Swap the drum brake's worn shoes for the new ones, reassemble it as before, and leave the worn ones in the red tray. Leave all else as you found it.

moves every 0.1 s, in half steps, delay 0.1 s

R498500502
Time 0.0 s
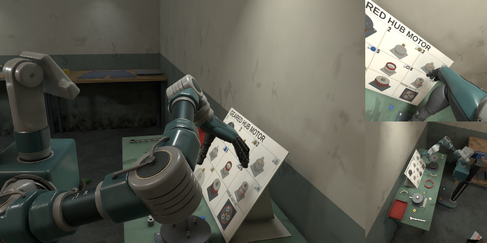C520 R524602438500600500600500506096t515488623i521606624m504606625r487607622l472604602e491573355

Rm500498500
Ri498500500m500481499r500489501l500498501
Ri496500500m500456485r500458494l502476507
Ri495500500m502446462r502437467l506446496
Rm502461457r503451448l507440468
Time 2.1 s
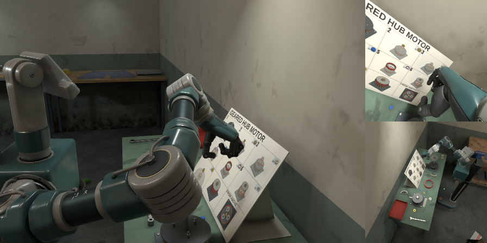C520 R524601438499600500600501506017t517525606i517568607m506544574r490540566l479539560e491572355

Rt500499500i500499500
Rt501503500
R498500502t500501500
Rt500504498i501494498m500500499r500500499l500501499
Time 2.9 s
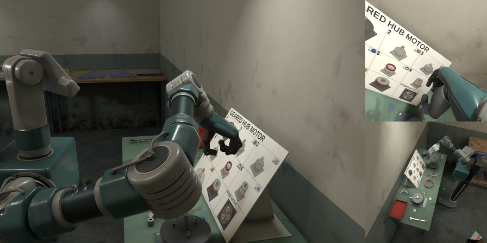C520 R524597438500600500600500506010t517529605i518563606m506544573r490540565l479539558e491568355

R498454502t500498501i499504501l500500501e500456500
R498446502e498454502
R498450502e500458502
R498458504e502460502
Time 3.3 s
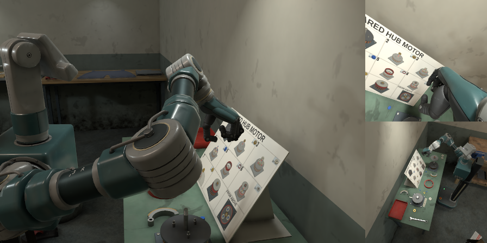C520 R524586438499600500600501506013t517527606i517567607m506544575r490540566l478539560e490559355

R498456504e500458500
R498458502e500460500
R496458502e500462500
R498462502e502464500
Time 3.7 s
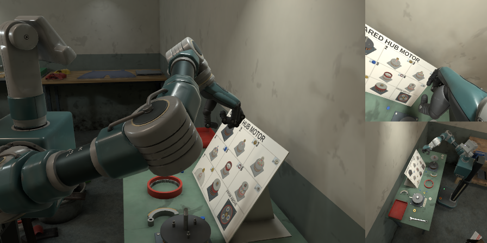C520 R524577438499600500600501506013t517527606i517567607m506544575r490540566l478539560e490549355

R498460502e502462500
R498458502e500460500
R498460502e500462500
R498462502e500462500
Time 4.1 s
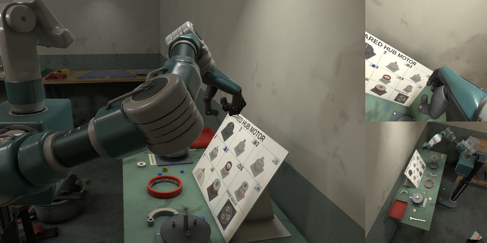C520 R524568438499600500600501506013t517527606i517567607m506544575r490540566l478539560e490541355

R498462502e502462500
R496458502e502460500
R496456502e502458500
R498454504e500458500
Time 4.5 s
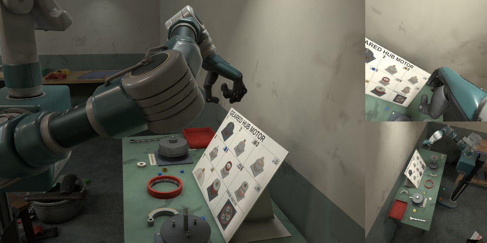C520 R524559438499600500600500506013t517527606i517567607m506544575r490540566l478539560e490532355

R498460504e500460500
R498466502e502464500
R498476502e504470498
R498486502
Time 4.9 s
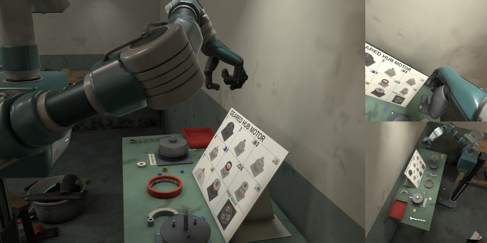C520 R524552438500600500600500506013t517527606i517567607m506544575r490540566l478539560e491523355

hold
hold
hold
hold
hold
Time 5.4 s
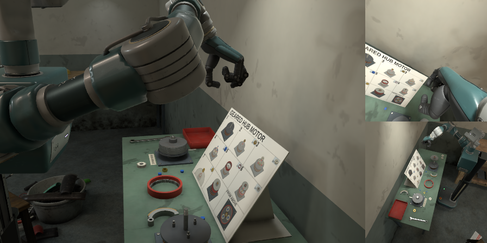C520 R524552438499600500600501506013t517527606i517567607m506544575r490540566l478539560e491523355

B500502502
B499509507
B499519516
B498530524
B497539532
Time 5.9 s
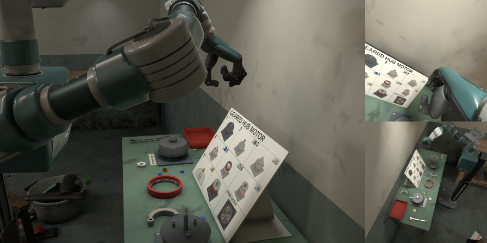C520 R522551446499600501600500509013t517527606i517567607m506544575r490540566l478539560e492523367

B495546538
B494552543
B494557547
B494560550
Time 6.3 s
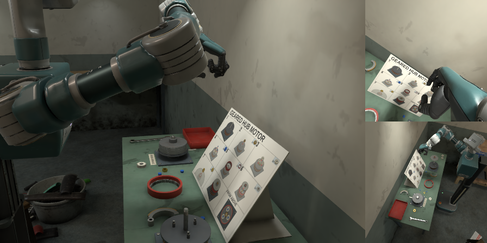C520 R514552482499600500598501521013t517527606i517567607m506544575r490540566l478539560e493523401

B493562551
B493562551
B493560550
B494556547
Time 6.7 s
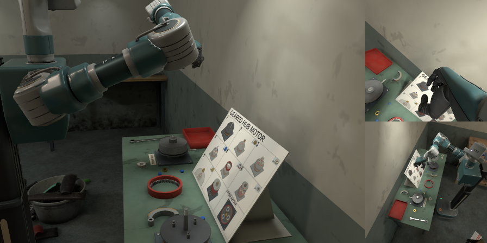C520 R496552527499600500593501536013t517527606i517567607m506544575r490540566l478539560e488523442

B495551543
B496545538
B496538532
B497530524
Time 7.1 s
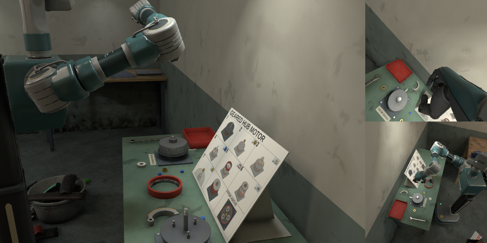C520 R477552560500600500588501547013t517527606i517567607m506544575r490540566l478539560e480523473

B499520516
B500510508
hold
hold
